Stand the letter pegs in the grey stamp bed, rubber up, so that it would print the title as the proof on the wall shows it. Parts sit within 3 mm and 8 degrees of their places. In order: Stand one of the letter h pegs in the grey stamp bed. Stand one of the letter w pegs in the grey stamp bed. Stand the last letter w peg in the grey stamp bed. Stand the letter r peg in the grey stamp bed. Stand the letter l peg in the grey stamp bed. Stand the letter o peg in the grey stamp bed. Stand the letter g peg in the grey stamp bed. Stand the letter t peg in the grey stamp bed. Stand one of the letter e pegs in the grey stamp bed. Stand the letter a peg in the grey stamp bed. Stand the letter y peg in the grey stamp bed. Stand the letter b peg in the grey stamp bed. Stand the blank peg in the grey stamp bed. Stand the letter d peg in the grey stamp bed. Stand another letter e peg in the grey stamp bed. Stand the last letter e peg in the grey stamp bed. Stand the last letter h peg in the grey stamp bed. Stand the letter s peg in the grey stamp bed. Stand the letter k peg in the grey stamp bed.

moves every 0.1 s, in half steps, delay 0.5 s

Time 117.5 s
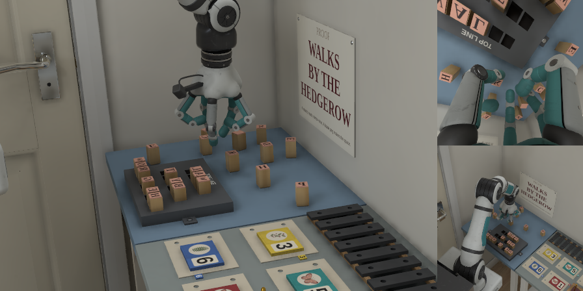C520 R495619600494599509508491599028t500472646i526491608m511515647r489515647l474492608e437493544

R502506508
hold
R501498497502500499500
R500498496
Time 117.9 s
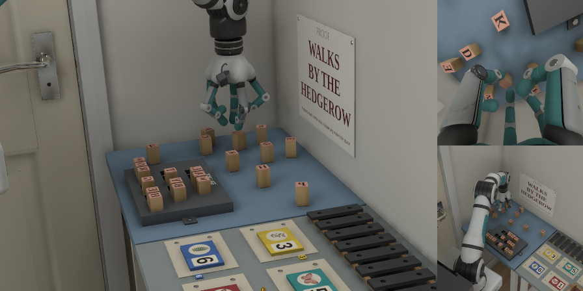C520 R503621623498600501452499587028t500472646i526491608m511515647r489515647l474492608e441509559

hold
hold
R499506498
R501514497
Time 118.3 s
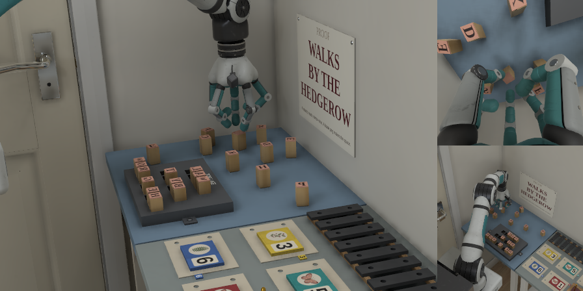C520 R505623627500600499443501582028t500472646i526491608m511515647r489515647l474492608e442514562

R501522497503502501500
R501524497
R498520497
R499514498
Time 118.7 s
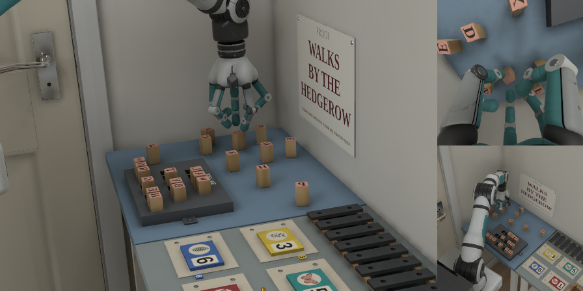C520 R505623627500600500443500582028t500472646i526491608m511515647r489515647l474492608e442514561

R499508498
hold
hold
Rt500506500m497495500r504495500
